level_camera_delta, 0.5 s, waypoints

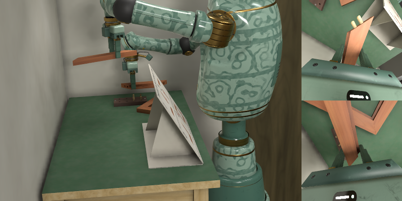R -115 662 2128, 0 100 0, 10 0 -100, 44. L -167 449 1879, -1 100 0, 49 0 -87, 44. Base. Camera 765, -2 33 94, 100 5 0

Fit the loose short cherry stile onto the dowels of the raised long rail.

R500500500500500500490 L500500500500500500490 B500503464
